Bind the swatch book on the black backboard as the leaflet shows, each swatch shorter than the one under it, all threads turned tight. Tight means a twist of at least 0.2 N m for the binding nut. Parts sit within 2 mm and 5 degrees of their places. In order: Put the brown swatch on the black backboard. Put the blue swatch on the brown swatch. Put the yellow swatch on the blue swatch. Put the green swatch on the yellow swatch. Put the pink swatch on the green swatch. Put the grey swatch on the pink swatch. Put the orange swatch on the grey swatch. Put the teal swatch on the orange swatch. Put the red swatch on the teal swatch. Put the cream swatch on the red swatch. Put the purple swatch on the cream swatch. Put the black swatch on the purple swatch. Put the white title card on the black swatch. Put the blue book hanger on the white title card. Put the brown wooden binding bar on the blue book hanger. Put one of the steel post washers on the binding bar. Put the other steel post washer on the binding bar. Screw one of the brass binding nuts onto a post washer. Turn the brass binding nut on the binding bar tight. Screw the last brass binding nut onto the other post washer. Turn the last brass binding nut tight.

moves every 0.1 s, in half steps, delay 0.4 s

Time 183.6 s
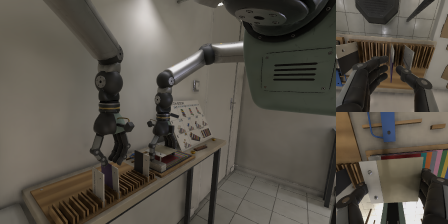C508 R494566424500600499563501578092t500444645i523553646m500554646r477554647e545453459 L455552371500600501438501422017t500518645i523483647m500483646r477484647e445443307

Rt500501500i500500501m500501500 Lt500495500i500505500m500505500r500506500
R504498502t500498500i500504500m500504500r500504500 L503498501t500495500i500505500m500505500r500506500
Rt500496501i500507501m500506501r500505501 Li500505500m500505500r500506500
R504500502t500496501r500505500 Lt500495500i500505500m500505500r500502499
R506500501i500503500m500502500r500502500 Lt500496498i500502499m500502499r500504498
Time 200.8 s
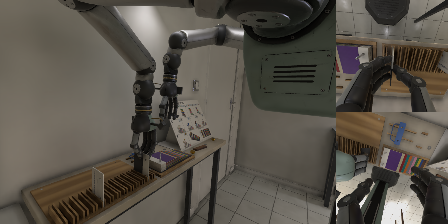C508 R497526426494600496530506595087t500447645i523551647m500551647r477551647e561428465 L477556396500600500438500421000t500510646i523492647m500492647r477492647e451446338

L502496499
L502486499t500477487i500514494
L502470499
R501498497499492503500 L502444499e504462492
R501498494499484503500 L501418497
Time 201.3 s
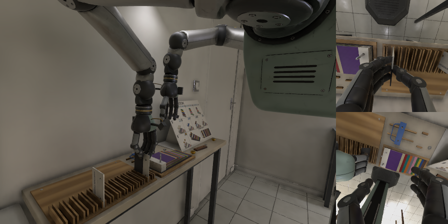C508 R497526426494600496530506595087t500447645i523551647m500551647r477551647e561428465 L477556396500600500438500421000t500508645i523493647m500493646r477493646e451446338

R502496492501474504500 L501400497
R499496488499466506500 L503398498502500499500
R498496487499462506500e501494497 L503416501507502493500
R498496487499462506500e501488494 L501442502512504485500
R496496486499462506500e501494497 L499478503519506478500
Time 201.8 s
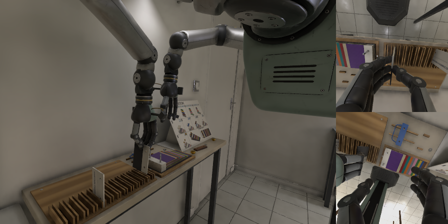C508 R497526425493600495524506597087t500447645i523551647m500551647r477551647e561428465 L477544396500600501438501421000t500508645i523493647m500493646r477493646e452438335

R497498488500462507500 L501500504523508473500
R497502485500462507500 L501510504526508470500e478540428
R497504485499462506500 L502510506526508470500
R497506485499462506500 L502508506527508472500
R496508486499466506500 L502510506527506472500
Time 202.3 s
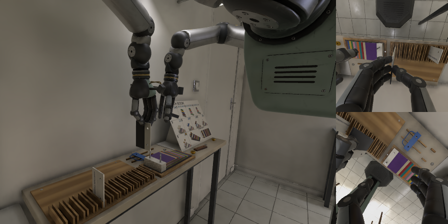C508 R496525422491599492489507599087t500447645i523551647m500551647r477551647e562426464 L477526397510599510437514424000t500508645i523493647m500493646r477493646e450431322

R497506488499472506500 L502510506526506470500
R499504491499480503500 L502510506524508472500i500515492
R502502496501490502500 L503510508524508472500
L504510507526508470500
R503498501 L506510508527506472500
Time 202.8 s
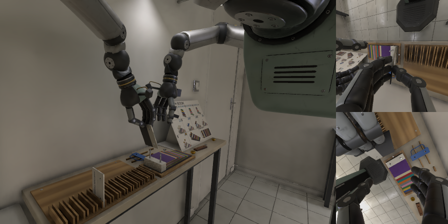C508 R495527418489599488455506589087t500447645i523551647m500551647r477551647e561426464 L477528399537588531440548436000t500508645i523493647m500493646r477493646e445444304

L507512510527506472500
L506512513526508470500
L508510516526508470500e502548511
L511510517527506472500e500546517
L510512515527506472500e503554519
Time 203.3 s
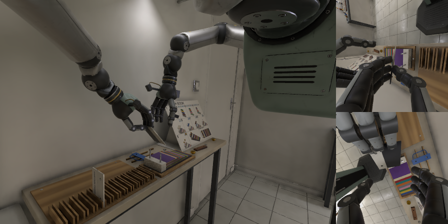C508 R494528417488598487447505585087t500447645i523551647m500551647r477551647e560426464 L478531401561565545453576454000t500508645i523493647m500493646r477493646e445457295

L510512515526508471500e508564526
L510512515524508472500
L509508513519504478500
L508504509514502486500
L505500504507502493500
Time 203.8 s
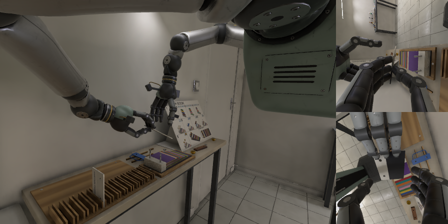C508 R494527417488598487447505585087t500447645i523551647m500551647r477551647e560426464 L480534405578534553474594478000t500508645i523494647m500493646r477493647e445470297

hold
hold
hold
hold
hold
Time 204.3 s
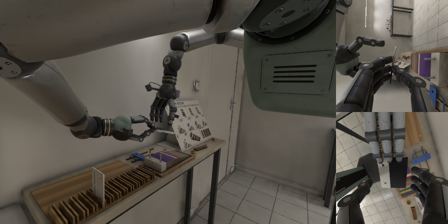C508 R494528417488598487447505585087t500447645i523551647m500551647r477551647e560426464 L481536408585511552490599494000t500508645i523494647m500493646r477492647e447482302

hold
R504508499497502502500t500501500
R506518501496504505500 Lt500478488r500514493
R506532501497504507500
R503542501497504507500t500502500i500499500m500499500r500499500
R499540498t500505500i500496500m500495500r500496500
R496534498499502503500
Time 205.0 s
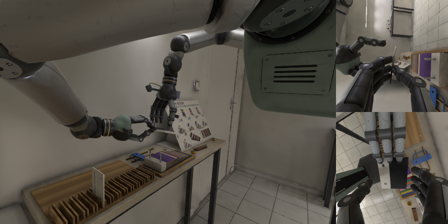C508 R494529417487598486448505585087t500447645i523551647m500551647r477551647e561427464 L481536408585511552490599494000t500508645i523494647m500493646r477492647e447482302

R497524495i500496500m500495500r500496500
R501514497i500495500m500495500r500495500
R502506499
Rt500502500i500496500m500497500r500496500
Rt500503500
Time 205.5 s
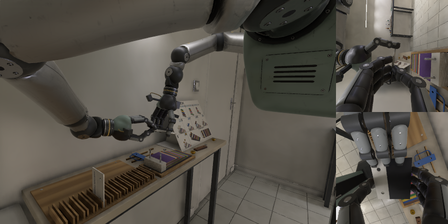C508 R493539417483597485450505586079t500451645i523548647m500547647r477548647e560434467 L481536408585511552490599494000t500508645i523494647m500493646r477493646e447482302

Ri500497500m500497500r500497500
Rt500503500i500495500m500495500r500495500
Rt500504500m500495500r500495500
Ri500495500m500495500r500495500
Rt500499500i500495500m500495500r500495500
Ri500495500m500495500r500495500
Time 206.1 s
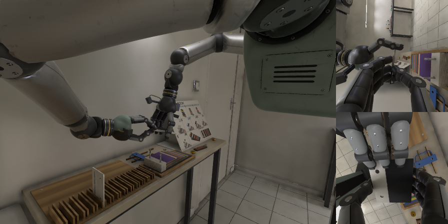C508 R493541417483597485450505586071t500453645i523542647m500542647r477543647e559436466 L481536408585511552490599494000t500508645i523494647m500493646r477493646e447482302

Ri500495500m500495500r500495500
Ri500495500m500495500r500495500
Ri500495500m500495500r500495500
Ri500499500m500500499r500495500
Rt500507499i500498499m500498499r500498499
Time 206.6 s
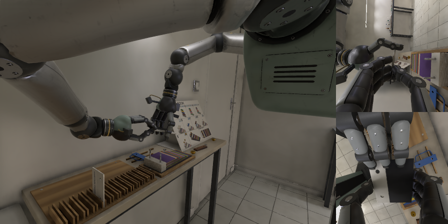C508 R493541417483597485450505586063t500454645i523535647m500535647r477535647e559436466 L481536408585511552490599494000t500508645i523494647m500493646r477493646e447482302

Rt500515499i500495499m500495499r500496499
Rt500521497i500491498m500491499r500493498
Rt500518498r500492499
Rt500519497i500489498m500489498r500489498
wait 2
Rm500490499 Lt500489495i500508497m500506498r500507497
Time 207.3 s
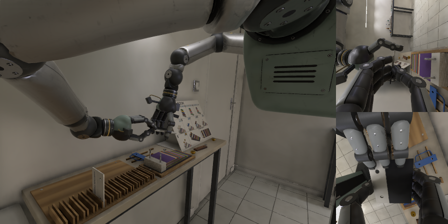C508 R493541417483597485450505586057t500457645i523532646m500531646r477531646e559436466 L481536408585511552490599494000t500508645i523493647m500493646r477493646e447482302

Lt500499500i500501500m500501500r500501500
Lt500501500i500499500m500499500r500499500
hold
Lt500501499i500499499m500499499r500499499
hold
Lt500505500i500495500m500495500r500495500
Lt500508500i500492500m500492500r500493500
Lt500507500i500494500m500494501r500495500
Lt500504500i500497500m500497501r500498500
Lm500500501
Lm500501500
hold
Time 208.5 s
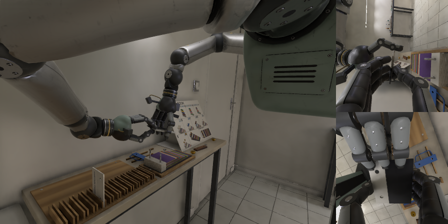C508 R493541417483597485450505586056t500457645i523530646m500530646r477530646e559436466 L481536408585511552490599494008t500513645i523488647m500487646r477487647e447482302

hold
R511500505 L494496494t500501500i500499500m500499500r500499500
R517504508500502500500 L484494487
R516508509499512498500 L476494478494498506500
R510510508499524496500 L470494470489496512500t500501500r500499500
R505512504500532493500 L470498462483494521500
R498512501500536493500 L476504461477494527500
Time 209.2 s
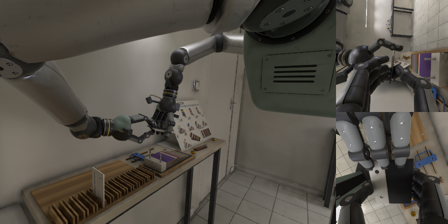C508 R494541417483597485450505586056t500457645i523530646m500530646r477530646e559436467 L480536407585511552490599494014t500517645i523485647m500485647r477485647e447482302

R497512502500536493500 L480506460476494528500
R499512503500536493500e486508493 L480506460474494530500
R499512503498538494500e484510491 L480504460474494529500
R498512504498538494500 L480504460474492530500
R498514501500538493500 L480506460474492530500
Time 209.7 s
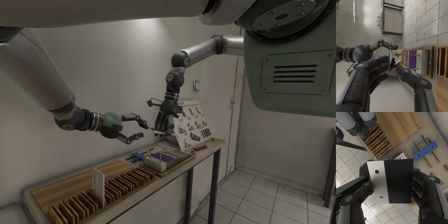C508 R495544419484598488471507596056t500457645i523530646m500530646r477530646e559438467 L472536399579530553477595481017t500518645i523484647m500484647r477484647e446471295

R498514501500538493500 L479506461474494530500e502458492
R497512502500538493500 L479506461472494531500e502454499
R498512504499536491500 L482508462473492528500
R499514503499536491500 L483510463473492528500
R498514501498538494500 L482512462474494529500
